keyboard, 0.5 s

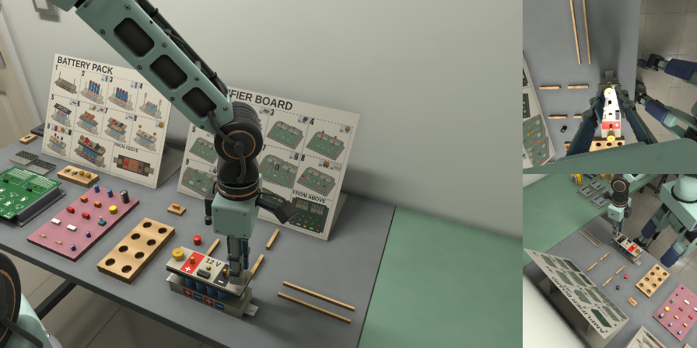R -31 557 471, -1 100 0, -19 -1 -98, 26. Base. Camera 675, 1 59 80, 100 -2 0

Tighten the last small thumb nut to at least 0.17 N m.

> q62
